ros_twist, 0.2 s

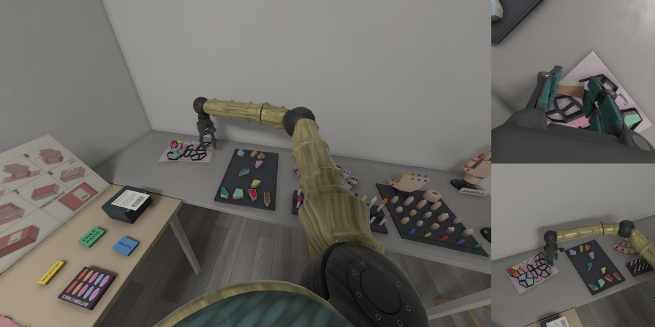R 888 -391 871, -2 1 -100, 18 98 1, 48. Base. Head -39 39. Camera 118 -54 1388, 61 -49 -62, -62 -78 0

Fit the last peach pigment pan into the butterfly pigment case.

twist: {linear: {x: 0.192, y: 0.002, z: -0.007}, angular: {x: 0.00, y: 0.00, z: 1.32}}
gripper: {position: 0.040}
cmd_vel: {linear: {x: 0.000, y: 0.000}, angular: {z: 0.00}}
head: {pan: 0.00, tilt: 0.00}
